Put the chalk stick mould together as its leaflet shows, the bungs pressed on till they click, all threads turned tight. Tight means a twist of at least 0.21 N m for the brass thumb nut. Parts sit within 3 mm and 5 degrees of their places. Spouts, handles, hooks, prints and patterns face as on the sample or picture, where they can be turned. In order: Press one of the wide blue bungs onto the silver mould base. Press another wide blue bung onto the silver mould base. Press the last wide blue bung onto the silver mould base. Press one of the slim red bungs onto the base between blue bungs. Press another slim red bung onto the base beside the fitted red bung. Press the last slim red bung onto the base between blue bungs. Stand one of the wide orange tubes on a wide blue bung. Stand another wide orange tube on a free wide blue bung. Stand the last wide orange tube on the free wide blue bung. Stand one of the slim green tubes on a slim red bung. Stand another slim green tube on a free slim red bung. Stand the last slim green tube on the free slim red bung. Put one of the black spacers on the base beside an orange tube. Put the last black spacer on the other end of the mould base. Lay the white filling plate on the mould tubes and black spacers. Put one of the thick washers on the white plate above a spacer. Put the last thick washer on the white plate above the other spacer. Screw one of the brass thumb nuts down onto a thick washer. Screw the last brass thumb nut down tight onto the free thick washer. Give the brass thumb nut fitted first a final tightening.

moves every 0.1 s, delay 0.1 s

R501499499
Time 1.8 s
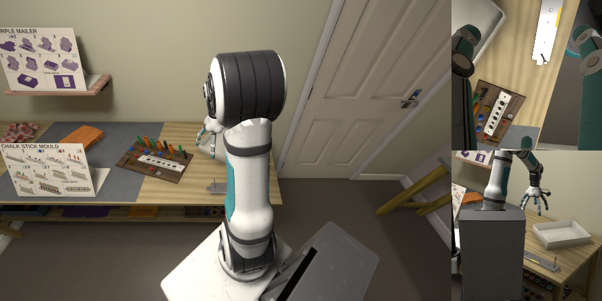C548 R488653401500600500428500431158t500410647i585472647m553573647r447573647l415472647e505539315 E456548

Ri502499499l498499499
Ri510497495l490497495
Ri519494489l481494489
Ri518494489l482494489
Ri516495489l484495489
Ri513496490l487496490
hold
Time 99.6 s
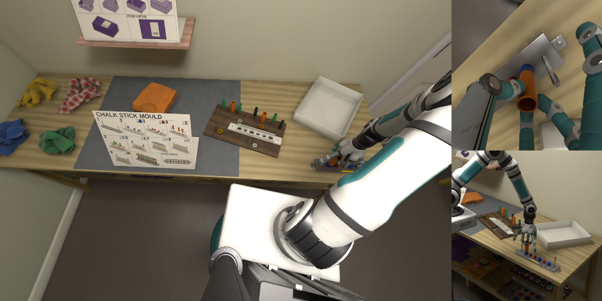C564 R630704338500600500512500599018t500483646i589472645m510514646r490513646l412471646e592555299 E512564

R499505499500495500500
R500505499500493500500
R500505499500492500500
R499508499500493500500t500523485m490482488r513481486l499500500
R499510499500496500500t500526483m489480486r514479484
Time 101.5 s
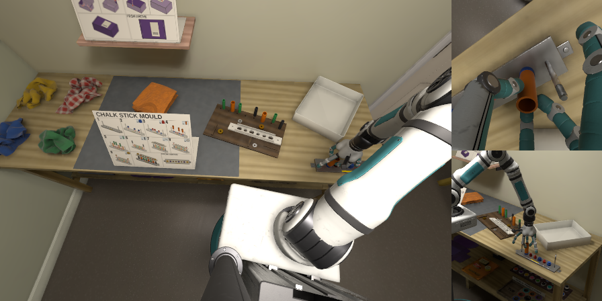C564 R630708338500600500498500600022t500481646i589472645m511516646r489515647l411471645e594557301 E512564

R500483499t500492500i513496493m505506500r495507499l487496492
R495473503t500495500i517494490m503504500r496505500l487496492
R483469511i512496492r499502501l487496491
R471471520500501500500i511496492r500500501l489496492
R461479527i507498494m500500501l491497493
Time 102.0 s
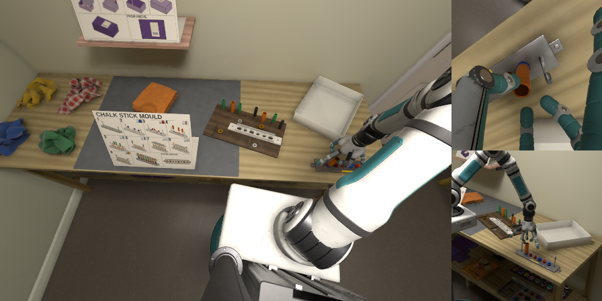C564 R625697341500600500499500600037t500474646i606466635m515521646r484522646l395466636e585550298 E512564

R456487530500501500500
R455493531500502500500i503499497
R455495532l499500499
R455497532501501501500
R454498532501501501500
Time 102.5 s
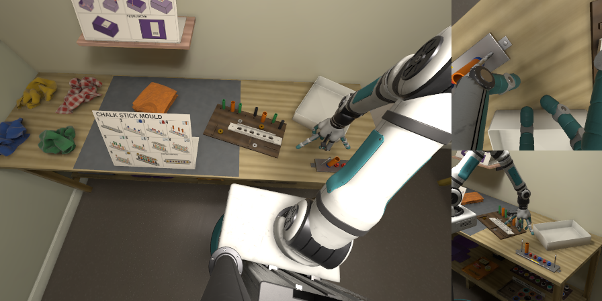C564 R602691358501600500501500600037t500473646i612464629m515522647r485521647l389464631e572548304 E512564

R454499532500502501500l498499498
R455500532
R455502532501501501500
R455502531501501501500
R455502531500502501500
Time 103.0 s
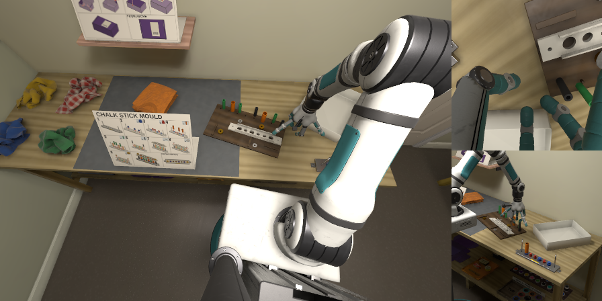C564 R578692376501600500504500600037t500473646i613464629m515522647r485521647l387463629e561552312 E512564

R455502532
R455503532501501500500
R456504532501501500500
R456504531501502501500
R456504531
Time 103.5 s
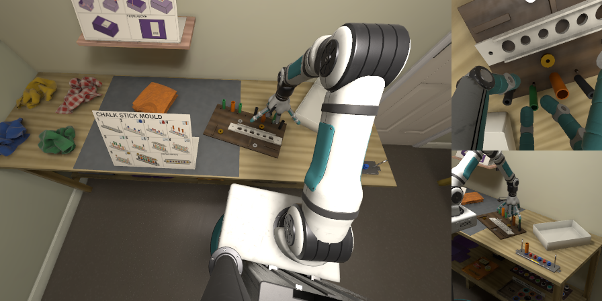C564 R554694393501600500507500600037t500473646i613464629m515522647r485521647l387463629e550560322 E512564

R456505532501501501500
R455506532500501500500
R455506531500502500500
R456506531
R457506530501501501500
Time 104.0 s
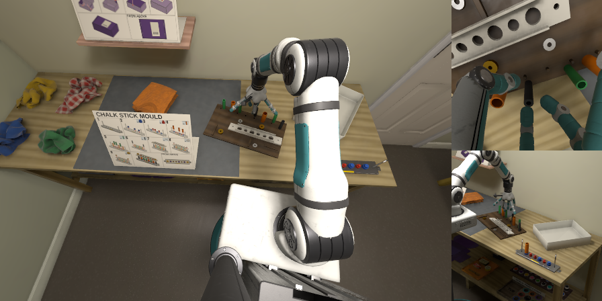C564 R529697410501600499510501599037t500473646i613464629m515522647r485521647l387463629e539574331 E512564

R459507529501501501500
R465507525
R472507519501501501500
R481505513
R489504508
